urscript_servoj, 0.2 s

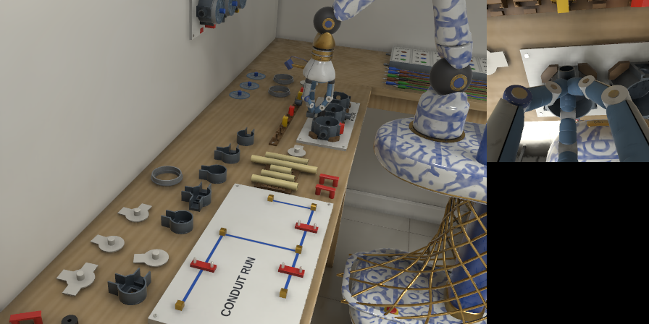R joints -21 11 -6 121 2 46 138, 418 100 84, 3 2 -100, -57 -82 -3, 0, tips 0 -7 145, 6 2 145, -7 4 146. Torso joints 490. Base. Camera 255 1476 655, 22 -84 -49, -96 -28 5
servoj([-0.3636, 0.1907, -0.1061, 2.1116, 0.0418, 0.8108, 2.4086])
rq_move(255)
set_thumb([0.000, -0.007, 0.145])
set_index([0.006, 0.002, 0.145])
set_middle([-0.007, 0.004, 0.146])
set_torso([0.490])
set_base([0.000, 0.000, 0.0000])

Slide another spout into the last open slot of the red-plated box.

servoj([-0.3629, 0.2106, -0.1047, 2.1267, 0.0462, 0.7829, 2.4042])
rq_move(237)
set_thumb([0.000, 0.007, 0.136])
set_index([-0.013, -0.008, 0.131])
set_middle([0.015, -0.007, 0.130])
